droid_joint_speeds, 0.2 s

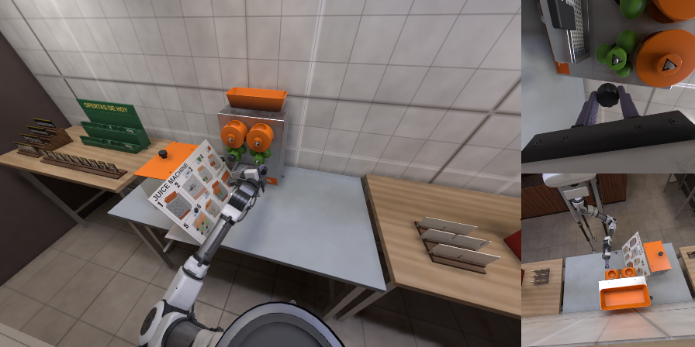R joints -91 47 86 119 -32 -34 53, 822 153 226, 97 -13 -18, 21 27 94, 35. Torso joints 674. Base. Camera 252 21 714, 74 19 -65, 24 -97 0

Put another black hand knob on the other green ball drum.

[-0.04, 0.27, 0.19, -0.50, 0.05, 1.07, 0.58, 0.78, 0.000, 0.000, 0.000, 0.00]
